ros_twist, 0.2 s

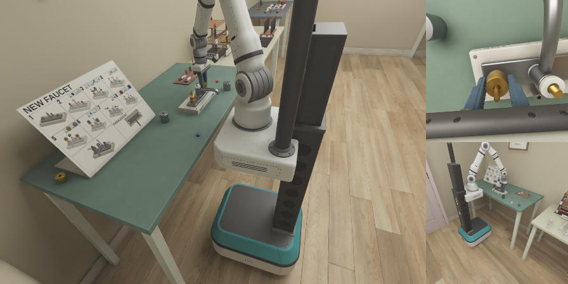R 389 -274 936, 0 0 -100, 7 100 0, 34. Base. Camera -87 745 1457, 31 -70 -64, -93 -35 -8

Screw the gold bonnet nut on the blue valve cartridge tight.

twist: {linear: {x: 0.000, y: 0.000, z: 0.000}, angular: {x: 0.01, y: -0.02, z: -1.34}}
gripper: {position: 0.044}
cmd_vel: {linear: {x: 0.000, y: 0.000}, angular: {z: 0.00}}
